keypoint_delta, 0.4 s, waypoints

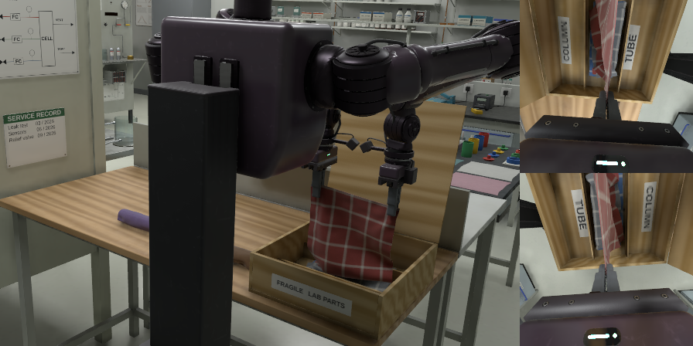R 343 446 1273, 0 100 0, 57 0 82, 2. L 172 446 1393, 0 100 0, -57 0 -82, 2. Base. Camera 1544, 1 28 96, 100 -4 0

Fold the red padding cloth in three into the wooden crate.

R485520485502499505497499497 L486519488502500503497500495 B500500500
